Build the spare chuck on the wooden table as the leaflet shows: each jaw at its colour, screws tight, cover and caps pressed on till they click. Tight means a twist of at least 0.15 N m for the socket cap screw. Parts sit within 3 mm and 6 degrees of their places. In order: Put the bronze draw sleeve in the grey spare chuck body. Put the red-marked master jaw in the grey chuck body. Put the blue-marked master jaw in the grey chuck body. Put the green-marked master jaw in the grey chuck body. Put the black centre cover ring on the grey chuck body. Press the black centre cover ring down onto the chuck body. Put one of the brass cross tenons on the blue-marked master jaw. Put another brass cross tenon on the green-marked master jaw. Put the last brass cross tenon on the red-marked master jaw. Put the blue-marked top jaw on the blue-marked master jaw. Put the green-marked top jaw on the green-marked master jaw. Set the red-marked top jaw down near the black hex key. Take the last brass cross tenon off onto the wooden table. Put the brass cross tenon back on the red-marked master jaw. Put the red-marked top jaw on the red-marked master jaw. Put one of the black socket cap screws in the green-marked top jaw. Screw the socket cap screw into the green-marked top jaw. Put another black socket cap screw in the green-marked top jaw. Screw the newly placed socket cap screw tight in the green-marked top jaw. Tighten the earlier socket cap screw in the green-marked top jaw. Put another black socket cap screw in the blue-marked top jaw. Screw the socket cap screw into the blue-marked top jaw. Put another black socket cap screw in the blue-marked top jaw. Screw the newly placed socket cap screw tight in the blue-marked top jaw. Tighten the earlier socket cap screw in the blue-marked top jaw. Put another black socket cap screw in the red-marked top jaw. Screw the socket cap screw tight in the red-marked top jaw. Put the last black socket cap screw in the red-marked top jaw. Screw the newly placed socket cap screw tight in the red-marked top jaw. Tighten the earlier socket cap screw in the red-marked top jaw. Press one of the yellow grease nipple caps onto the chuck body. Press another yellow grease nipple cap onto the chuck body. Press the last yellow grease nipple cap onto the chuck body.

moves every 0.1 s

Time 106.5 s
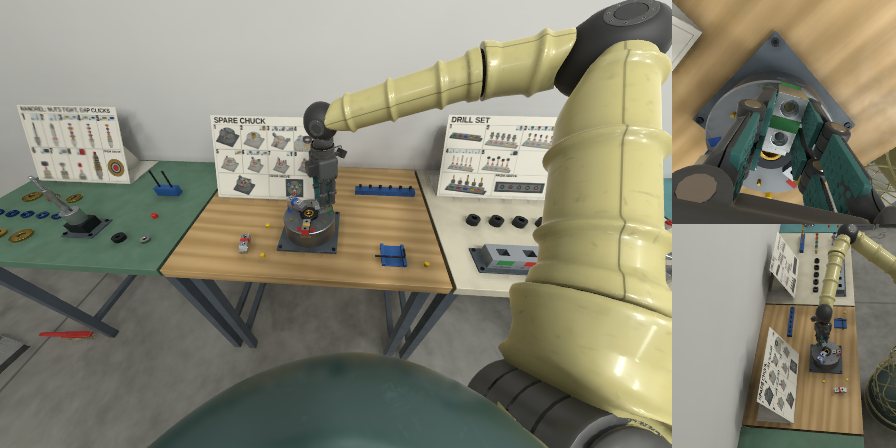C545 R493610392500600500545500410024e600515356 E485545

hold
hold
R499502499
R497504498
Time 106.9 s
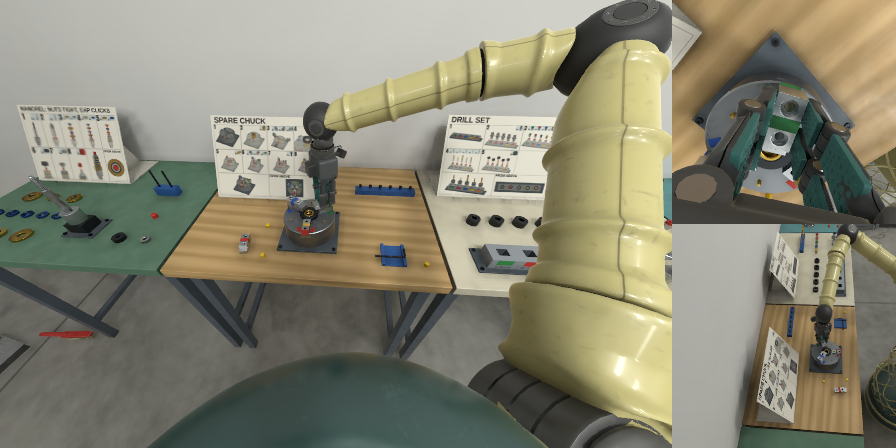C545 R493610392500600500545500411024e600515356 E485545

R498505499
R499504500
R500502500
R501501500
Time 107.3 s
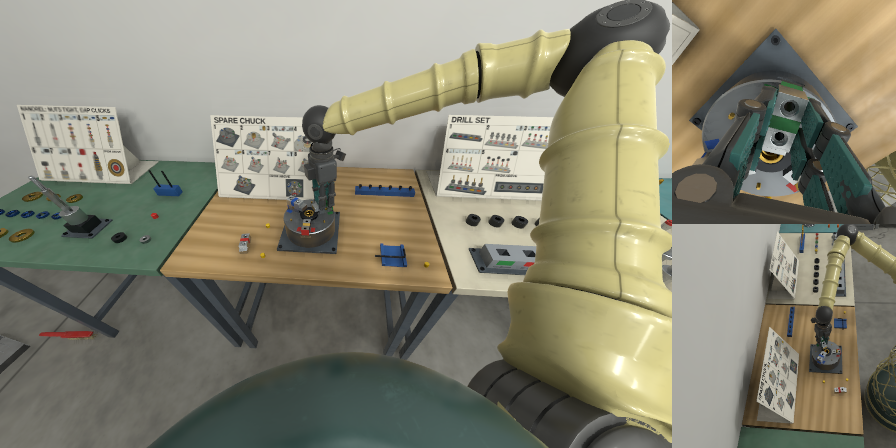C545 R492612392500600500545500411024e599515357 E485545

hold
R501501500
R501499501
hold
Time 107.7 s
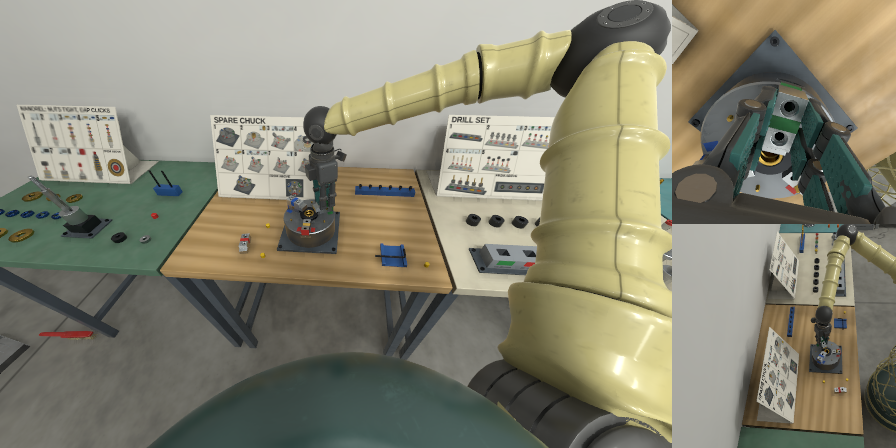C545 R493613392500600500545500411024e600515357 E485545

R500500500
R499502499
hold
hold
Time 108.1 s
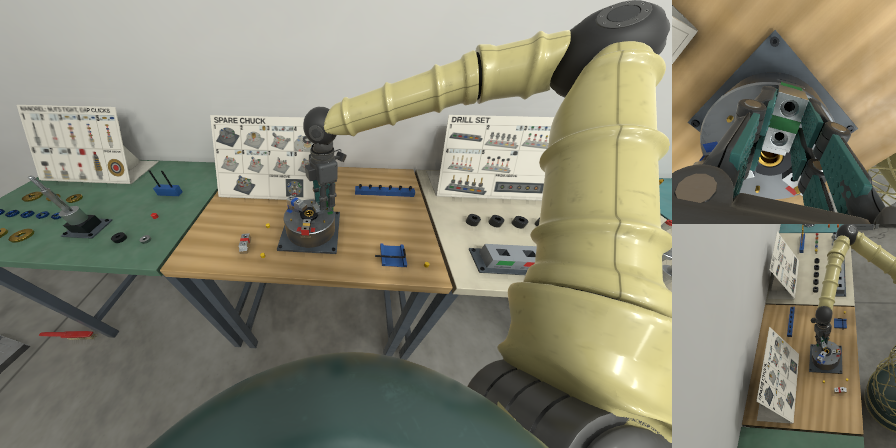C545 R493613392500600500545500411024e600515357 E485545

hold
R499500500499500500510
hold
hold
R500500499
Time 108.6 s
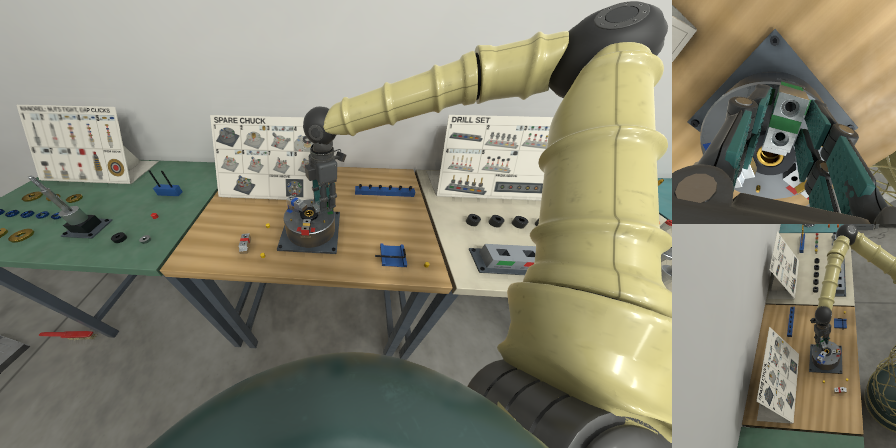C545 R493613392500600499545499411035e599516357 E485545

R500498499501500500500
R499494500
R494488498500497500500e498498500
R486484495500493500500e492497502
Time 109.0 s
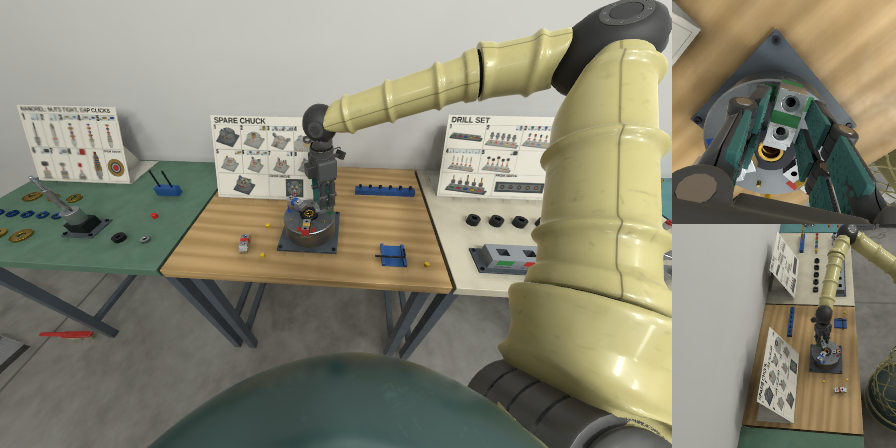C545 R492611392500600500545500411035e599515357 E485545

R474486491500487500504e482495505
R461491487500482500500e470496509
R453497484500478500507e462499512
R451499483500477500500e459501513
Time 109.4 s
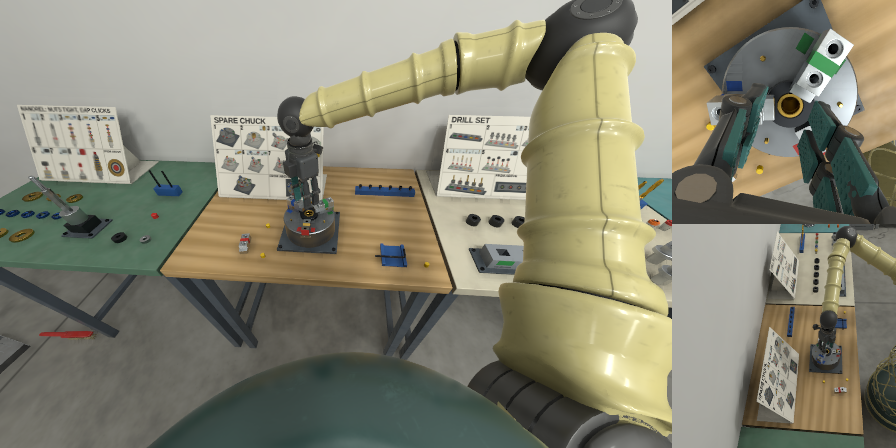C545 R476606387500600500567500426042e587513360 E485545

R451501482500477500503e458503513
R451501482500476500500e457505512
R452506483500476500500e458508512
R455512485500477501500e460512512
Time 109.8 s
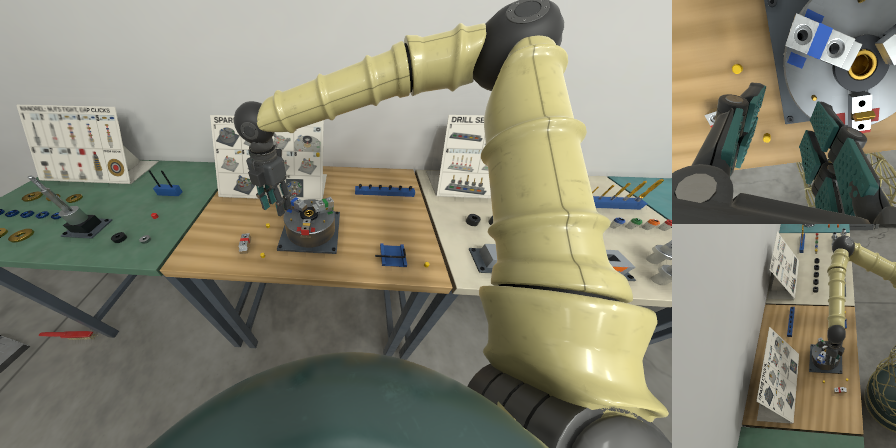C545 R455607379501600500589499455045e568515365 E485545

R458521486500477501503e461516512
R461529486500476501500e462520512
R463532487500477501500e463523511
R466532488500479501500e464523509
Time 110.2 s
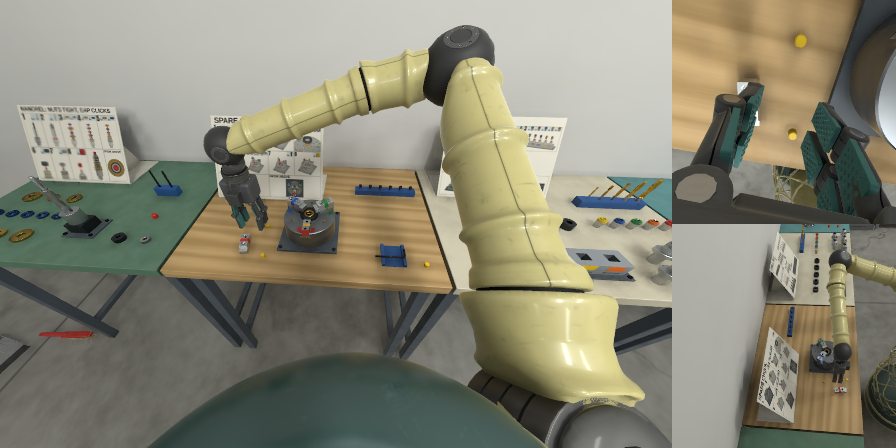C545 R438619373501600500599499489048e551523370 E485545

R473526491500482501500e472520507
R481518493500488500500e481515505
R490510496501493501500
hold
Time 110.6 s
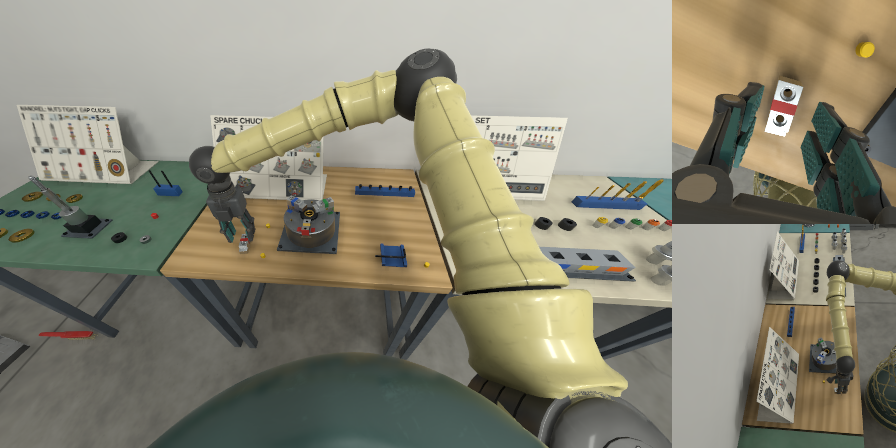C545 R429627370500600500600500509048e541530372 E485545

R500500500
hold
hold
R500504501500500500493
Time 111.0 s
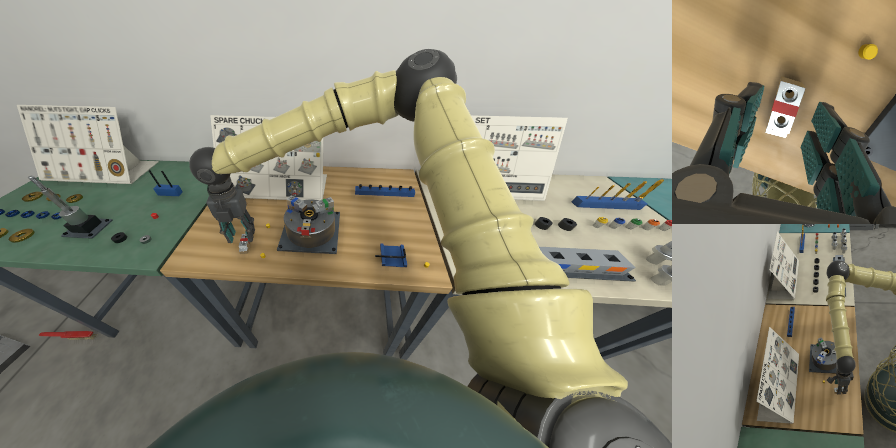C545 R428627370500600500600500509048e541530372 E485545

R500509501500499500490
R499514501
R499515501
R500512501e498509503
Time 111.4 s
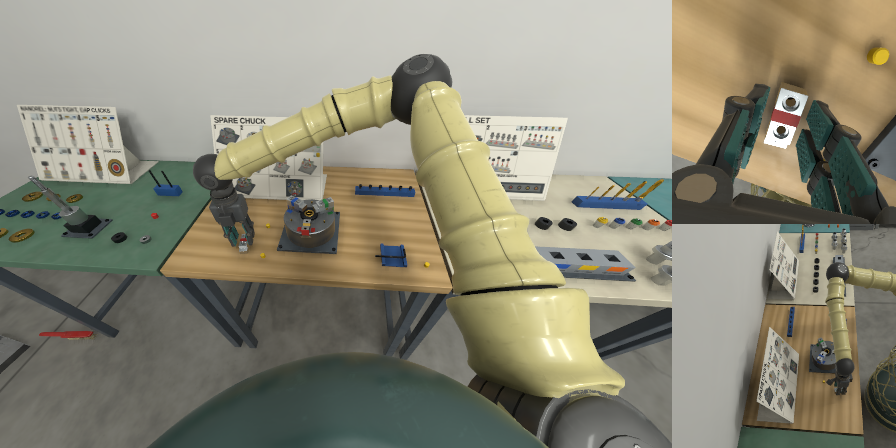C545 R428633371500600500599500510038e540532373 E485545

R501508500
R501504500
hold
hold
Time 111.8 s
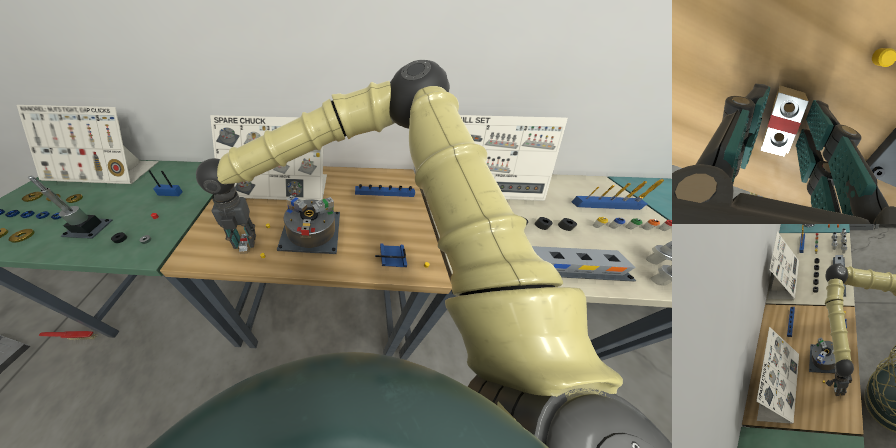C545 R428635371500600500599500510038e540534374 E485545

R500500500500500500474
hold
hold
hold
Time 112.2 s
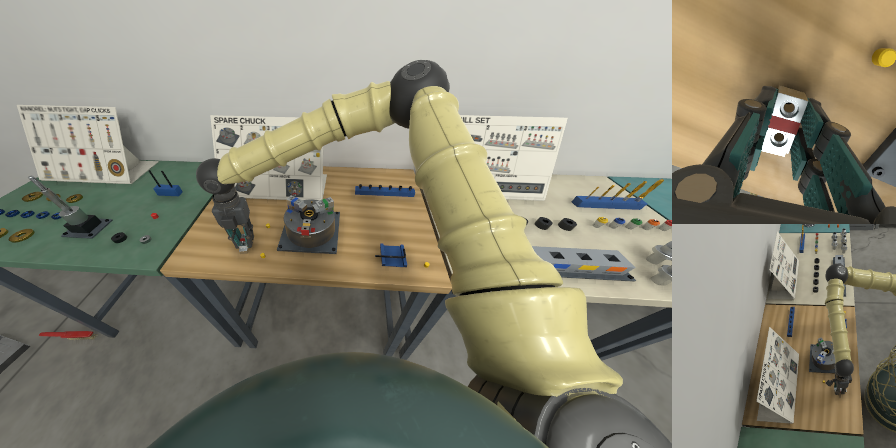C545 R428635371500600500599500510025e540534374 E485545

hold
hold
R500496499500499500500
R500491499500496500500
R503483500500489500500
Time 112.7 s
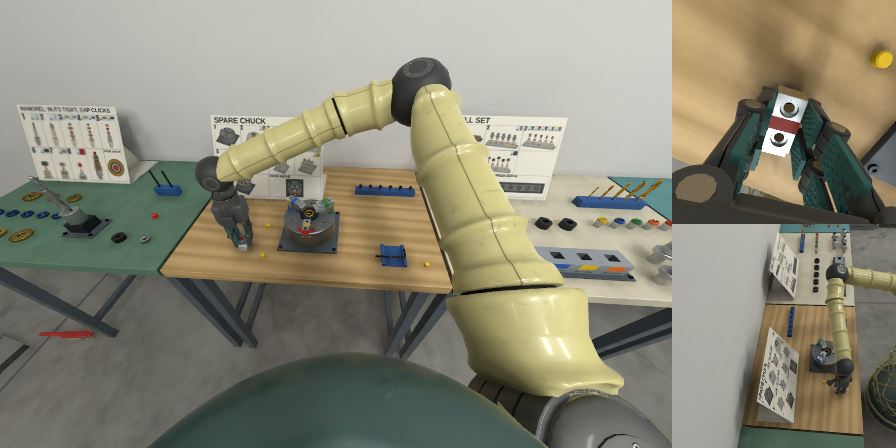C545 R429633371500600500599500513024e540533373 E485545

R506477500500481499500e512497500
R511476500500472499500e517499501
R514477500500466500500e521499501
R518478500500463500500e525500501
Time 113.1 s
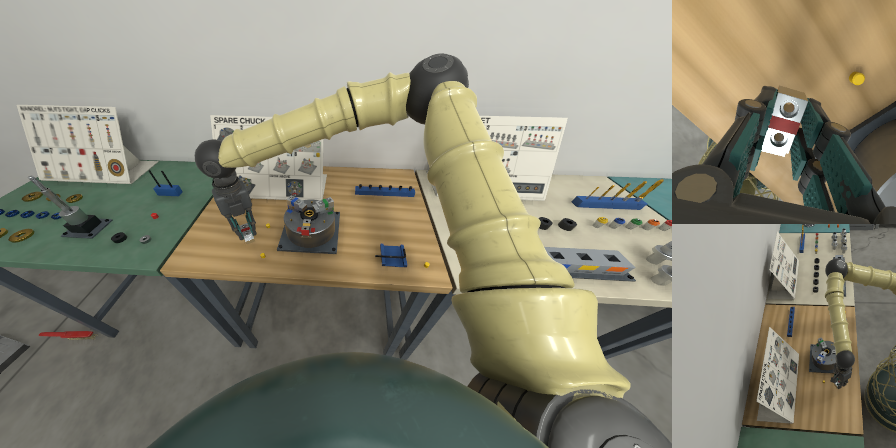C545 R434622371499600500582500557024e548532374 E485545

R520480500500463499500e525501501
R521481501500463499500e524501500
R521481501500463499500e525502500
R521481500500463499500e525501499
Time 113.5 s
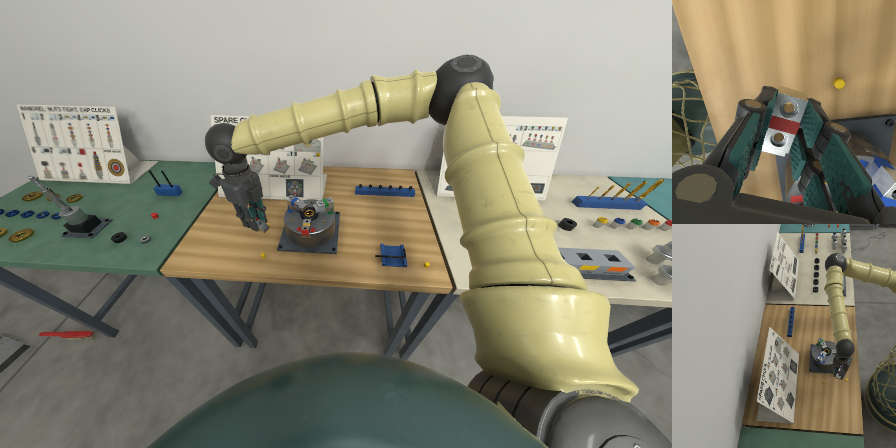C545 R443614371500600501539500592024e559532374 E485545

R522481500500462499500e525502499
R521481500500463499500e525503499
R522482500500463499500e525503498
R523485500499462499500e525505498
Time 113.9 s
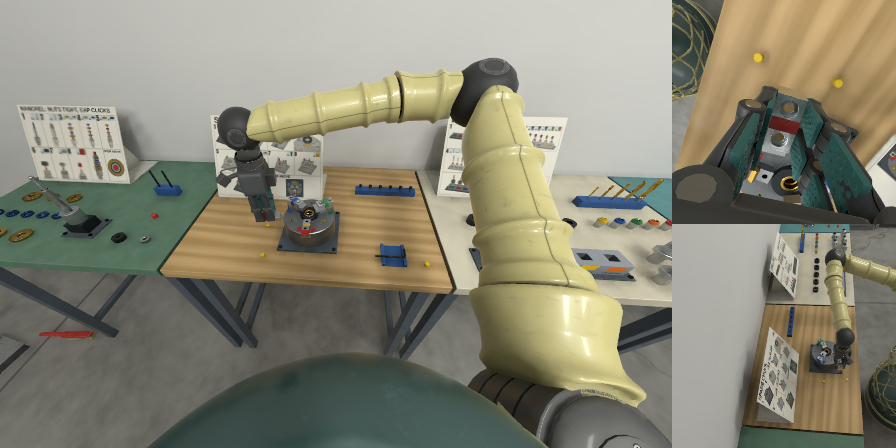C545 R453606371500600501483499599024e570533373 E485545

R524488500499463499500e526507498
R526493501500463500500e527509498
R527497501500462500500e529512498
R529499500500462499500e529512497
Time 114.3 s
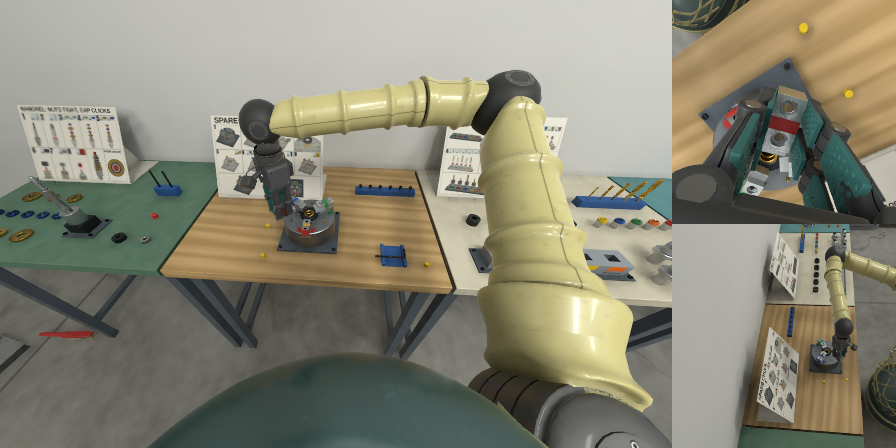C545 R465603371500600500432500573024e582538372 E485545

R528501500500463499500e528512496
R526503500500463499500e527512496
R525505500500464499500e525513496
R519511500500468500500e520514497
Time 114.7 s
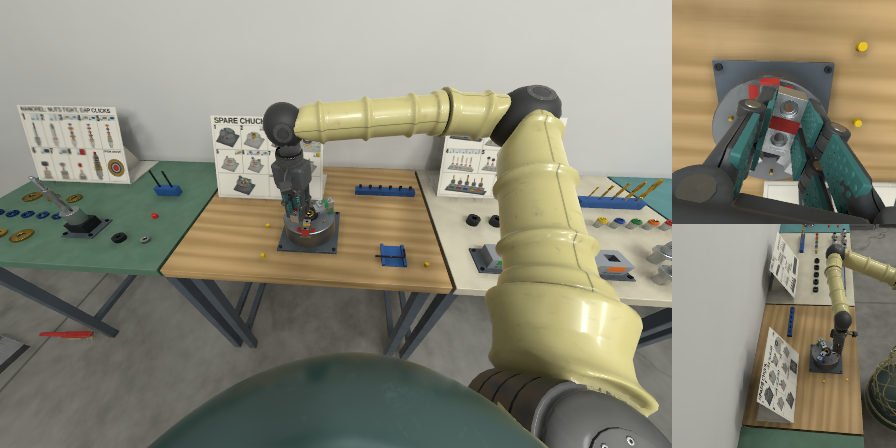C545 R476605371500600500404500527024e594543371 E485545

R513515500500474500500e513515499
R507513500500484499500
R503508500500493499500
R500504499500498500500
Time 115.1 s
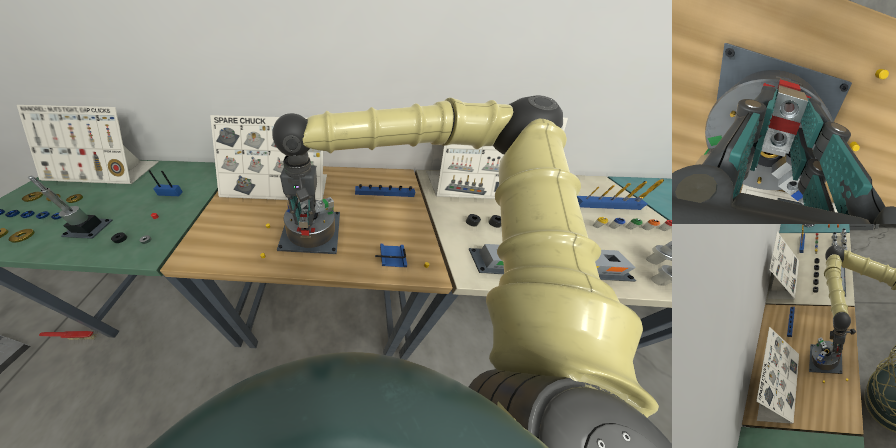C545 R479610371500600500400500507024e598548370 E485545

hold
R500500500
hold
hold
R500502500500499500500
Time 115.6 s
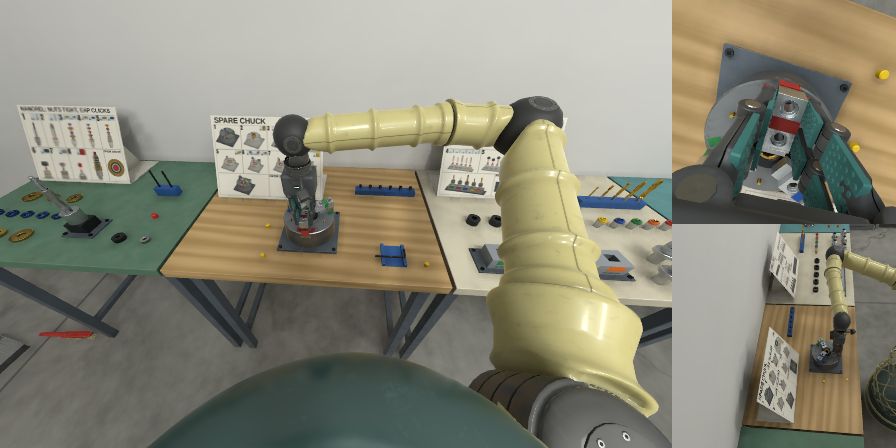C545 R479611372500600500400500507024e598548370 E485545

R501505501499499500500
R501506501
R500504500
R499502499
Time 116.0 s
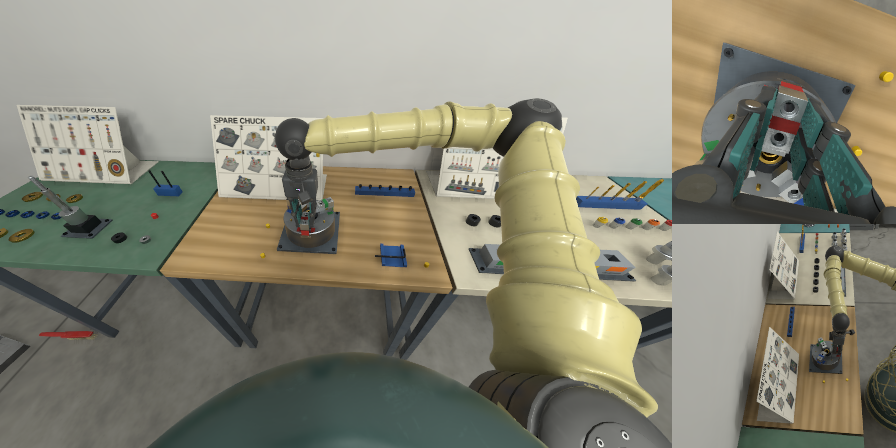C545 R479613372500600499400500506024e599549370 E485545

hold
R500500498
R500500498
hold
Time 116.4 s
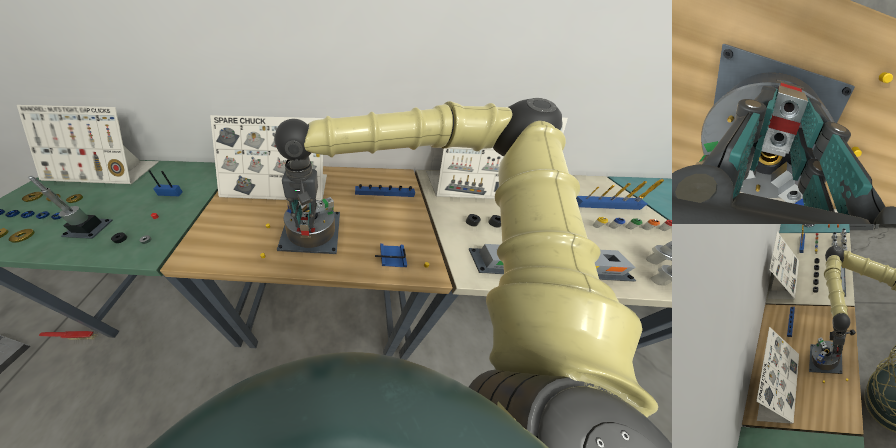C545 R479613371500600499400500506024e598549370 E485545

R499500498
R499502500
R500503501
R500503502
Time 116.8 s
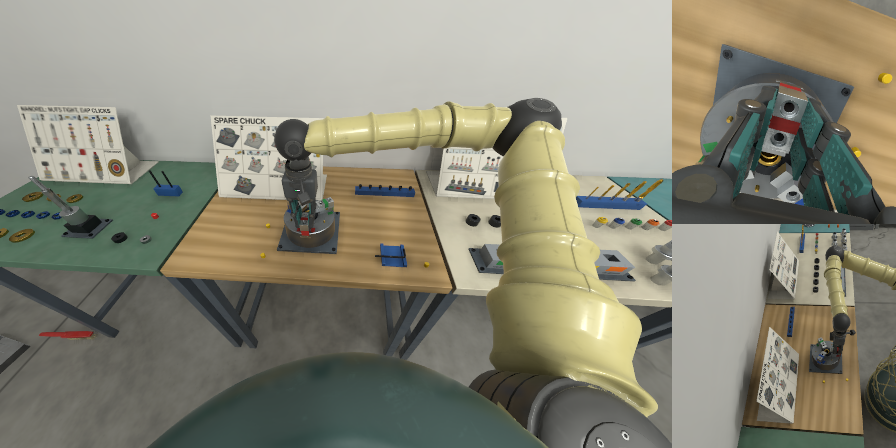C544 R479613371500600499400500506024e598549371 E485545

hold
hold
hold
R500500502
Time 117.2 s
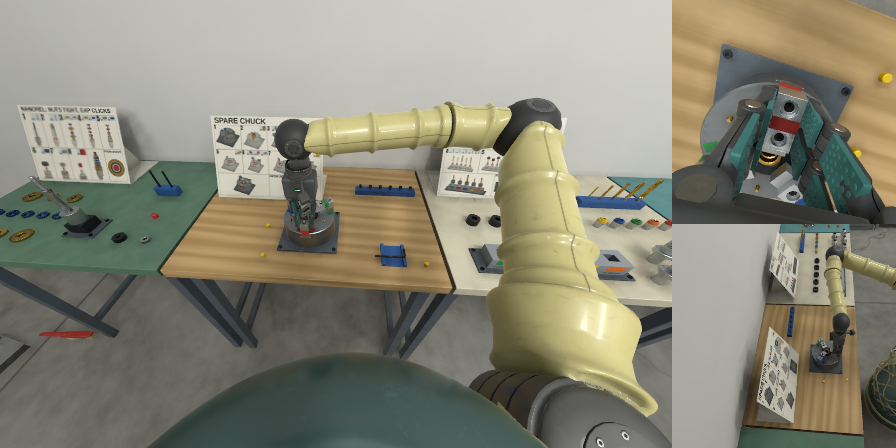C544 R479613372500600499400500506024e598549371 E485545

R500497502
R500499501
R500501500
hold
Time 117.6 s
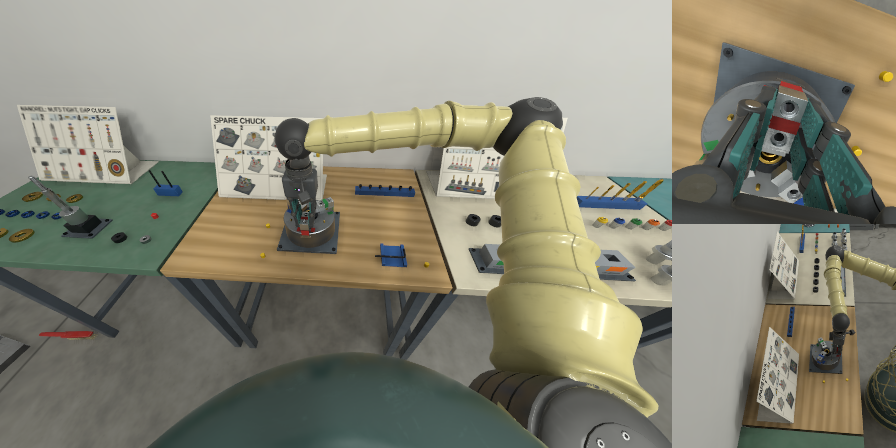C545 R479613372500600499400500506024e598549371 E485545

hold
R500500499e499505501
Re500505501
hold
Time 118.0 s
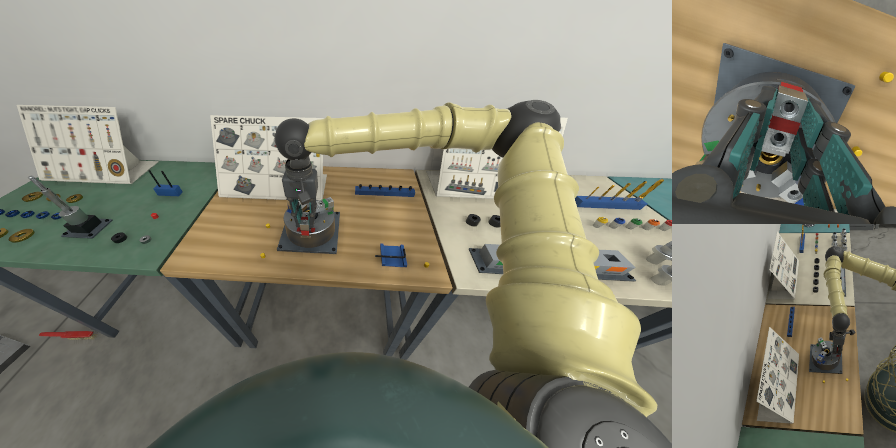C545 R479613372500600499400500506024e599550371 E485545

R499500499
hold
R499500498
hold
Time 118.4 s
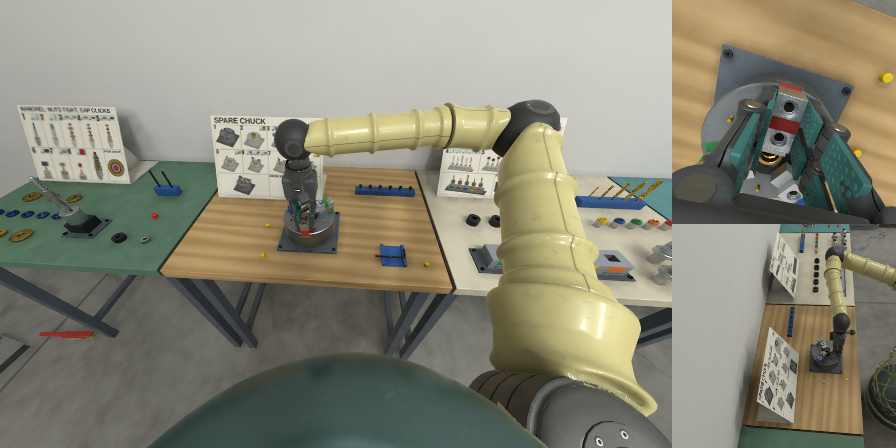C545 R479613371500600499400500506024e598550371 E485545

hold
R500500499
hold
R500502500
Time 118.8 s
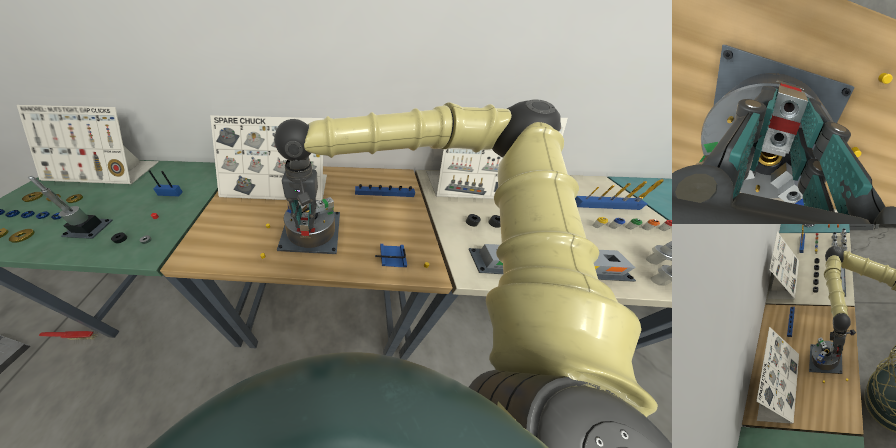C545 R479613371500600499400500506024e598550371 E485545

R500503502
hold
hold
hold
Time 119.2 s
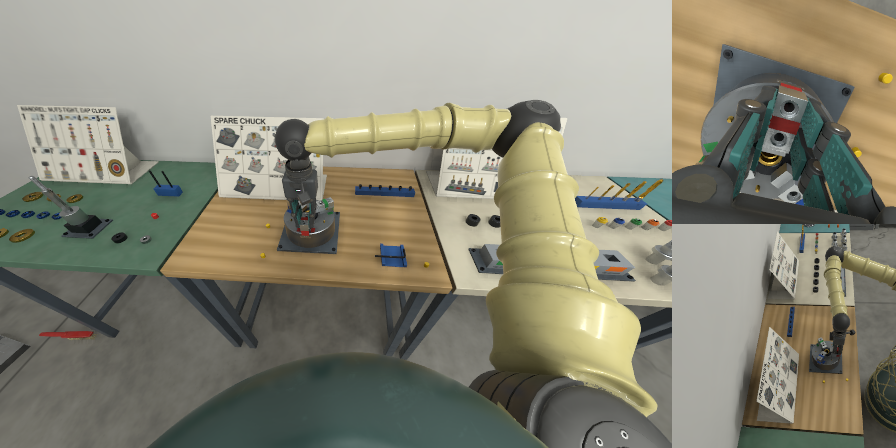C545 R479613372500600499400500506024e599550371 E485545

R499500500
R499497499
R500498499
R500501499
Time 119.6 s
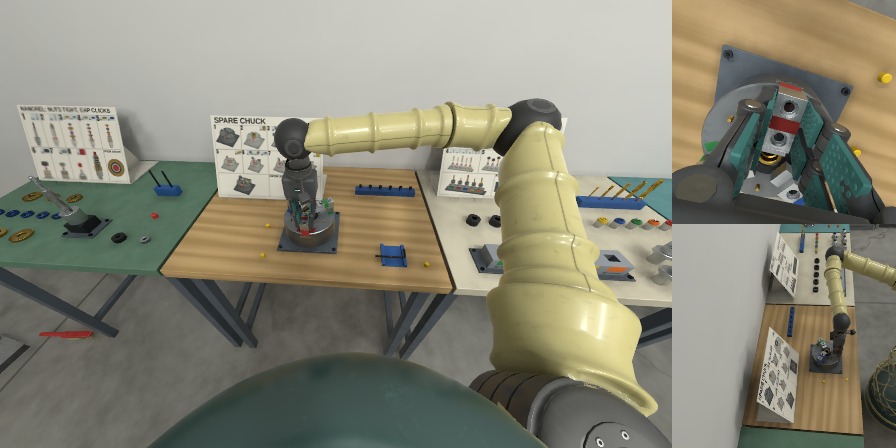C545 R479613371500600499400500506024e599549371 E485545

hold
hold
R500500501
hold
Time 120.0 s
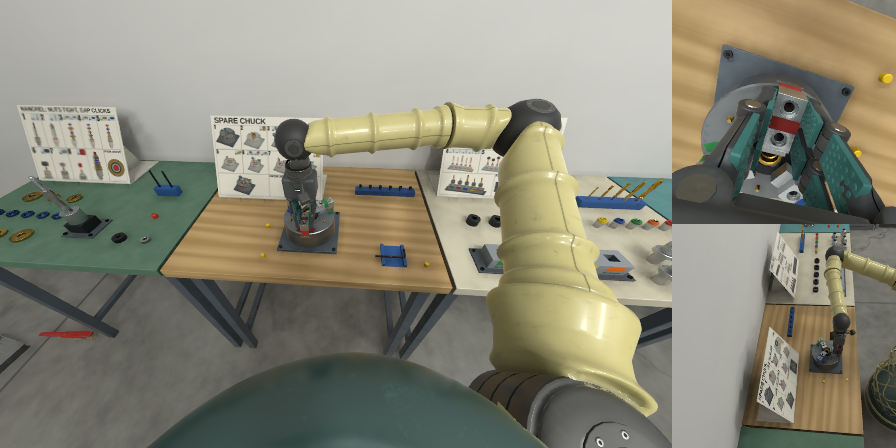C545 R479613371500600499400500506024e598549371 E485545

R500500501
R499500501
hold
R500500501
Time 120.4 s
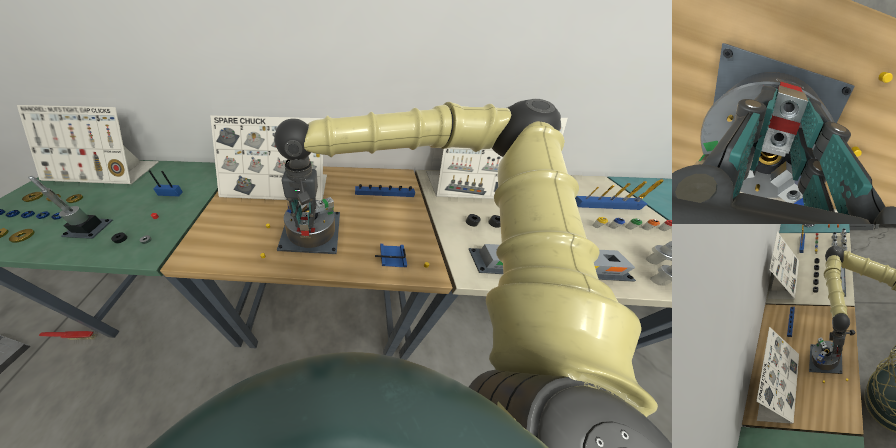C545 R479613372500600499400500506024e598549371 E485545

R500500502
hold
hold
hold
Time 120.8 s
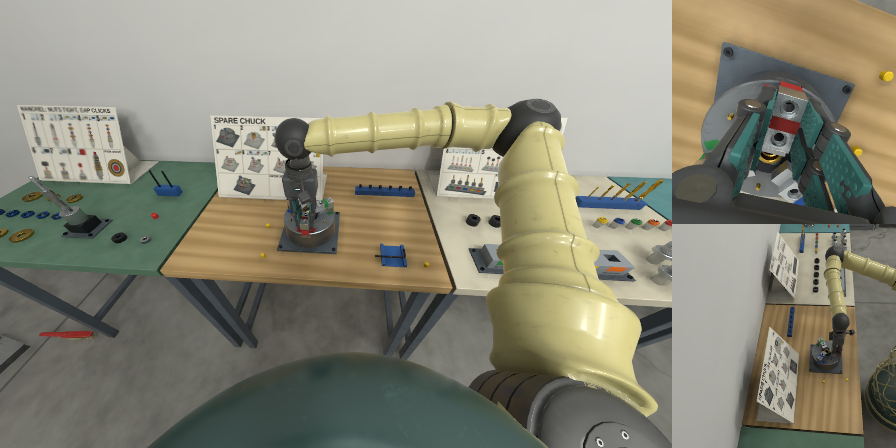C545 R479613372500600499400500506024e598549371 E485545

R500502499
R500503498
R500503498
hold
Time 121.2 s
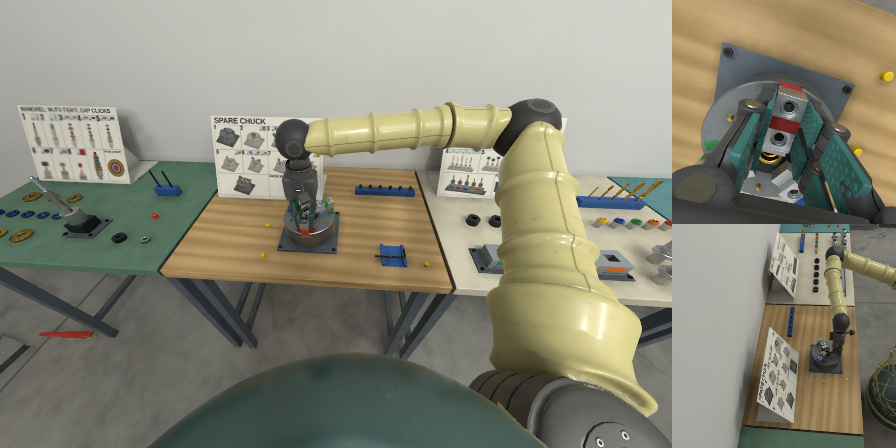C545 R479613372500600500400500506024e599549371 E485545

hold
hold
R500500500
R500497501
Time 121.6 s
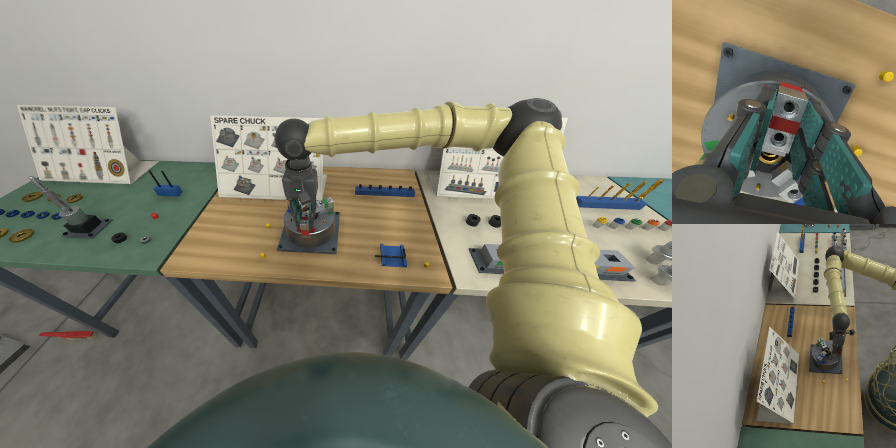C545 R479613372500600499400500506024e599549370 E485545

R500498501
R499501500
R499502499
hold
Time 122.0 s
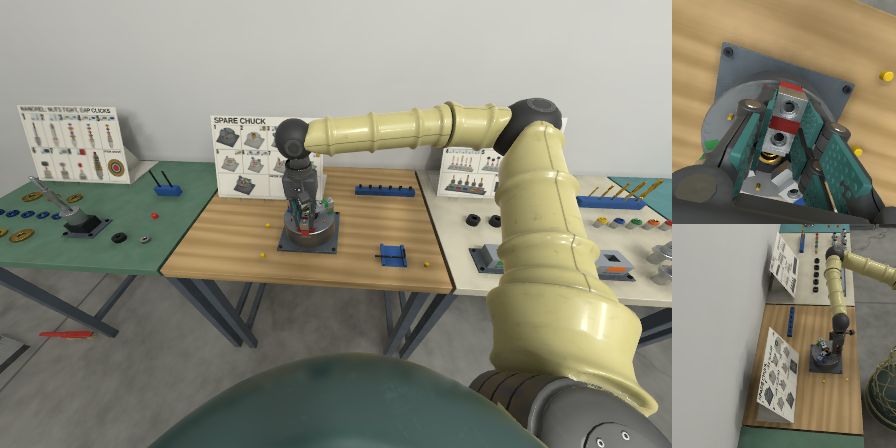C545 R479613372500600499400500506024e598549371 E485545

hold
R500500499
hold
R500500498
